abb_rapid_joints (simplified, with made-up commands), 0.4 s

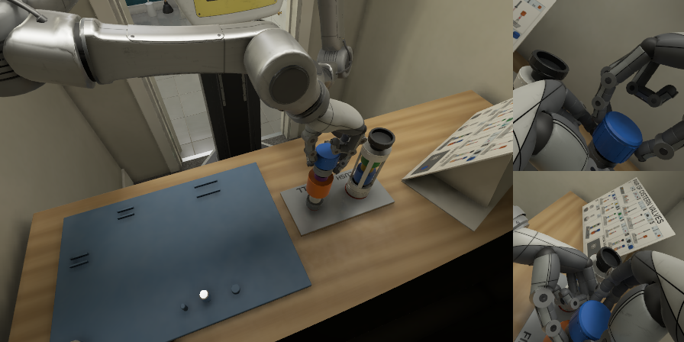R joints 77 43 -80 114 80 -45 3, 558 41 207, 0 0 -100, 10 99 0, 41, tips 14 22 134, 26 79 136, 7 80 135, -11 43 69. L joints 5 16 -49 118 -45 -62 136, 554 45 166, 70 -62 -36, -67 -75 0, 22, tips 14 -23 134, 17 -77 136, 6 -47 80, -11 -43 72. Torso joints 785. Base. Camera 845 -191 600, -59 18 -79, 33 94 -3
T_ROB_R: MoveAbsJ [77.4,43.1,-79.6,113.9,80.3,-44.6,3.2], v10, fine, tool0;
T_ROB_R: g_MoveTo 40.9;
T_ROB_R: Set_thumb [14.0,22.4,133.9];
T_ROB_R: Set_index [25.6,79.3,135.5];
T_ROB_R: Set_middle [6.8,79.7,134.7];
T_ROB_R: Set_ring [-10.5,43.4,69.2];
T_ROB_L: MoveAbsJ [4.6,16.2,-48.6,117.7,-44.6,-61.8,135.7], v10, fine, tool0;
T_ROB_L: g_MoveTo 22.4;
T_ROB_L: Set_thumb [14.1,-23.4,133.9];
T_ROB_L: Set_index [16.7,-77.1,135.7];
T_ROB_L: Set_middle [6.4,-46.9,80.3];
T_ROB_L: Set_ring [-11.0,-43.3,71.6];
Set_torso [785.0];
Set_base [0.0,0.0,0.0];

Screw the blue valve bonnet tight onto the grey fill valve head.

T_ROB_R: MoveAbsJ [73.1,42.8,-79.0,119.0,57.8,-50.7,34.3], v60, fine, tool0;
T_ROB_R: g_MoveTo 25.2;
T_ROB_R: Set_thumb [16.0,46.4,127.9];
T_ROB_R: Set_index [24.6,66.3,132.5];
T_ROB_R: Set_middle [6.8,67.7,131.7];
T_ROB_R: Set_ring [-10.5,43.4,65.3];
T_ROB_L: g_MoveTo 4.1;
T_ROB_L: Set_thumb [16.3,-45.7,128.6];
T_ROB_L: Set_index [19.8,-53.5,129.3];
T_ROB_L: Set_middle [6.3,-46.9,77.4];
T_ROB_L: Set_ring [-11.0,-43.3,68.5];
Set_base [-0.1,-0.1,0.0];
